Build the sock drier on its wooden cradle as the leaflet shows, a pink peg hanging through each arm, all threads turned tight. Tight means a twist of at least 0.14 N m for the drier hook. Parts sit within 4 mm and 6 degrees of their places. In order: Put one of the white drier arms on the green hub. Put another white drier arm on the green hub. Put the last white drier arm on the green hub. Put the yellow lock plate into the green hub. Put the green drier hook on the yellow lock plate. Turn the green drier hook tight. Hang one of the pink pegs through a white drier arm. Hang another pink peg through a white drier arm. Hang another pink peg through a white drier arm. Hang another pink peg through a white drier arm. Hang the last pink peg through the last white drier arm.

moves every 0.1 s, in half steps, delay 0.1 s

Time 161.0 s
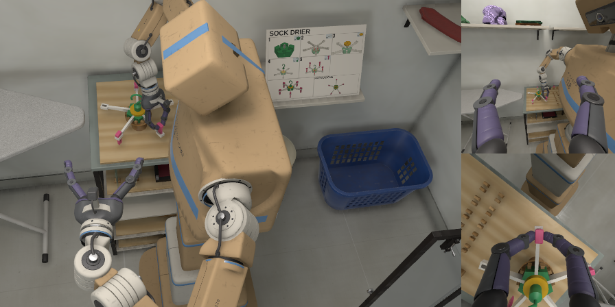C555 R471858525521595479430499428008t500489646i500514646e478754573 L457723393492507599600494508126t500575646i500426647e509746297

R503528501
R503522501e494518492
R502516499e493510495
R502508499
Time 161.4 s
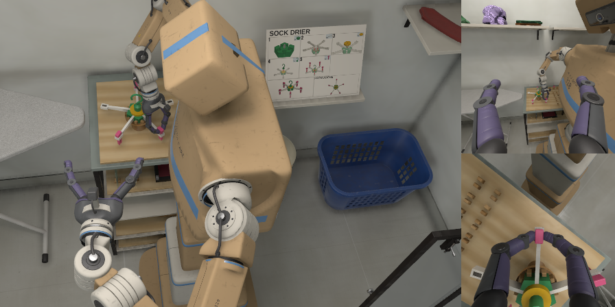C555 R472863525521595479430499428008t500489646i500514646e478757572 L457723393492507599600494508126t500575646i500426647e509746297

hold
R502500499
hold
hold
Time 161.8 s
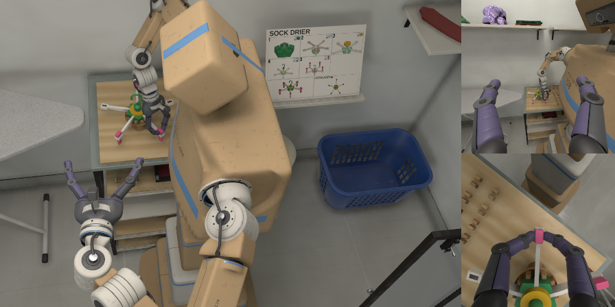C555 R471865525521595479430499428008t500489646i500514646e477758571 L457723393492507599600494508126t500575646i500426647e509746297

R503496501
Rt500509496i500486495
Rt500503499i500495499
Rt500499500i500501500
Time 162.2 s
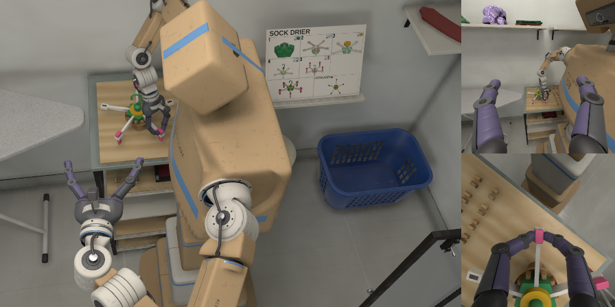C555 R471865525521595479430499428009t500489646i500514646e477758571 L457723393492507599600494508126t500575646i500426647e509746297

Rt500497500i500503500
Rt500495500i500505500
Rt500489500i500509500
Rt500491500i500506500
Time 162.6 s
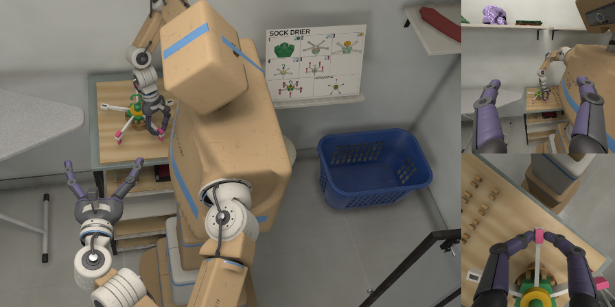C555 R472865525521595479430499428018t500484646i500518646e477758571 L457723393492507599600494508126t500575646i500426647e509746297

Ri500503500
R502496499
R503482501
R504466507500498500500
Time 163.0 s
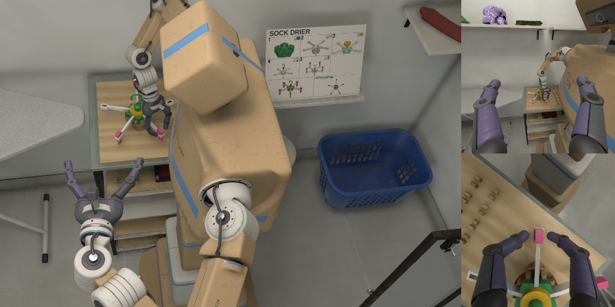C555 R472864525521595479430499428030t500477646i500523647e477757572 L457723393492507599600494508126t500575646i500426647e509746297

R509456531500490500500
R515456557500480500500
R523464578500472500500
R528474591500466500500
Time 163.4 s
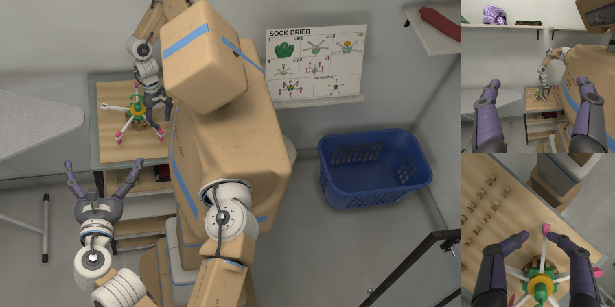C555 R473856533523595481438499422030t500476646i500523647e480746575 L457723393492507599600494508126t500575646i500426647e509746297

R533482597499464498500
R535488597501464497500
R537496596502466499500
R537500596500466500500
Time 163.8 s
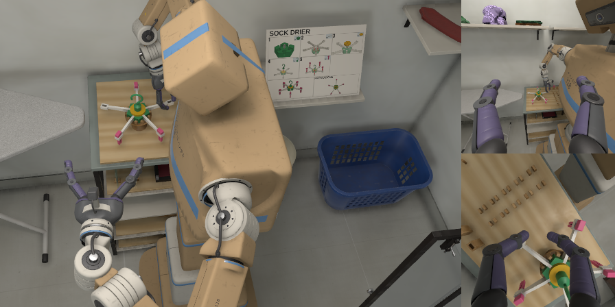C555 R479853551527595486457500410030t500476646i500523647e482738576 L457723393492507599600494508126t500575646i500426647e509746297

R541506596500464500500
R541510596502464499500
R543514595503466501500
R547516593503466501500
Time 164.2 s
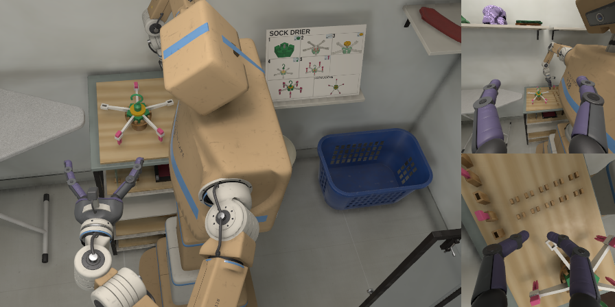C555 R487855571530595494481499402030t500476646i500523647e484735576 L457723393492507599600494508126t500575646i500426647e509746297

R547520588502466499500
R546524582502468499500
R541524573501472502500
R536522563501476502500
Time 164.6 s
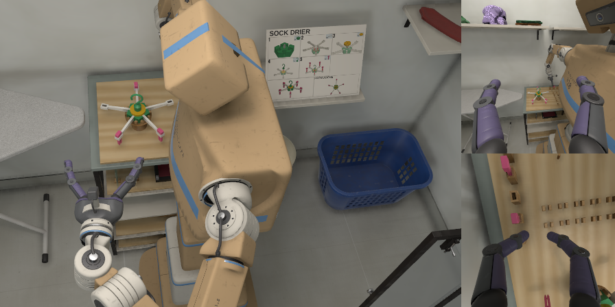C555 R497860593531595502507500400030t500476646i500523647e484741576 L457723393492507599600494508126t500575646i500426647e509746297

R528516546503482501500
R519510529503488501500
R511504512
hold
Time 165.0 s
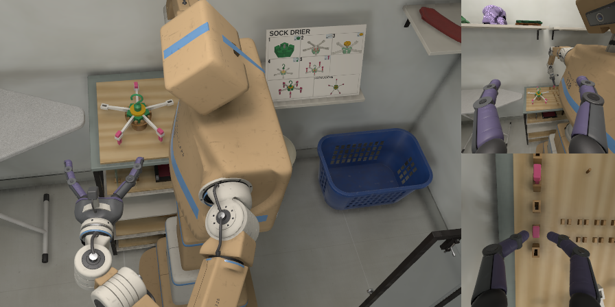C555 R502864602530595506519500402030t500476646i500523647e485745576 L457723393492507599600494508126t500575646i500426647e509746297

hold
hold
hold
hold
R502508499
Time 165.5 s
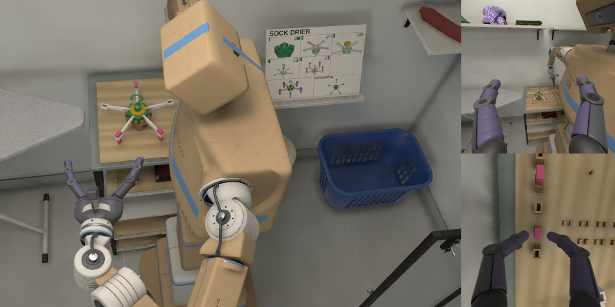C555 R502864602530595506519500402030t500476646i500523647e485745576 L457723393492507599600494508126t500575646i500426647e509746297

R500518500
R500524500
R502524499
R503520496
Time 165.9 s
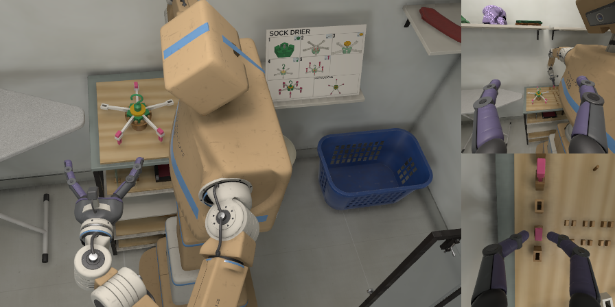C555 R502868602530595506519500402030t500476646i500523647e485748576 L457723393492507599600494508126t500575646i500426647e509746297

R502512499
R502504499
R502502499500498500500
hold
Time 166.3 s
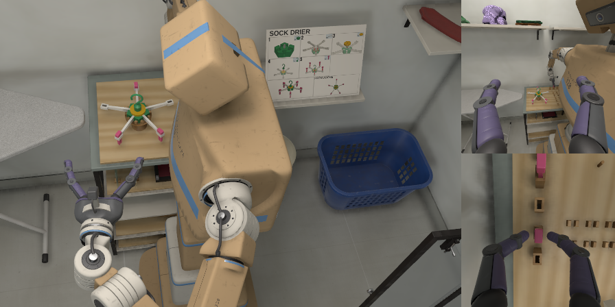C555 R502871602530595506519500402030t500476646i500523647e485752575 L457723393492507599600494508126t500575646i500426647e509746297

hold
hold
Rt500504500i500495500
hold
Rt500504500i500495500
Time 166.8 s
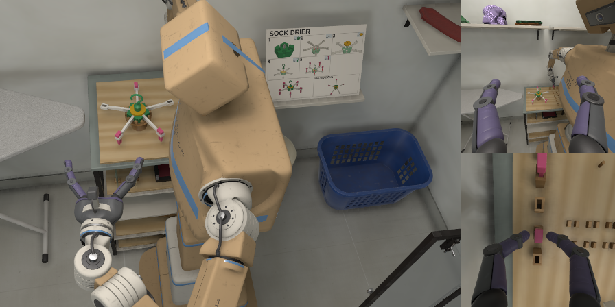C555 R502871602530595506520500402026t500479646i500521647e485753575 L457723393492507599600494508126t500575646i500426647e509746297

Rt500504500i500495500
Rt500504500i500495500
Rt500504500i500495500
Rt500504500i500495500
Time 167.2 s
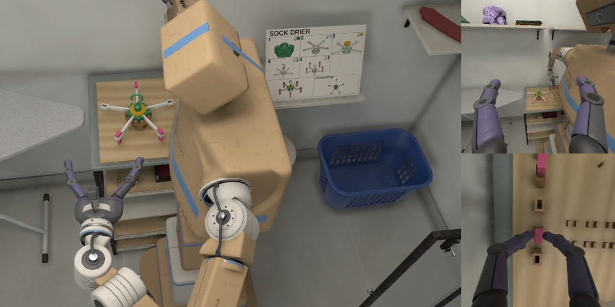C555 R502871602530595506520500402015t500484646i500515647e485753575 L457723393492507599600494508126t500575646i500426647e509746297

Rt500504500i500495500
Rt500502499i500496498
Rt500506497i500489495
Rt500511495i500483492
Rt500513495i500482492
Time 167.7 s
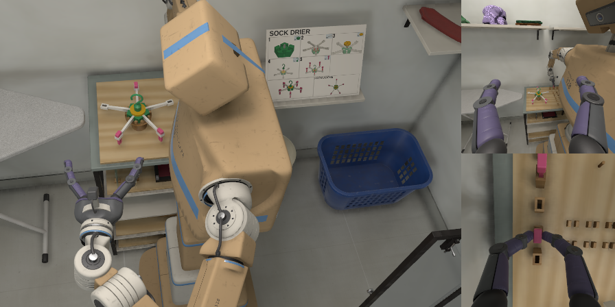C555 R502871602530595506520500402010t500485646i500512646e485753575 L457723393492507599600494508126t500575646i500426647e509746297

R502488499i500482492
R502474499t500512495
R503458496
R503450496
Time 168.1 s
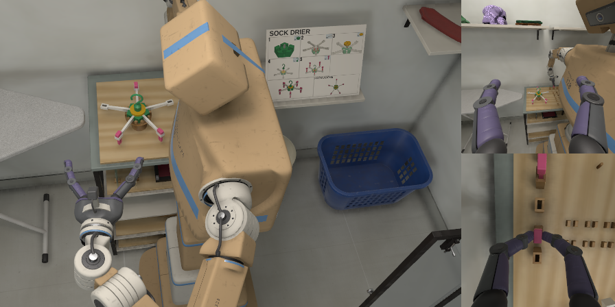C555 R502869602530595506520500402009t500487645i500512646e485750575 L457723393492507599600494508126t500575646i500426647e509746297

R495452487500498500500
R482462469500494500500
R469466446500490500500
R455466429499488498500
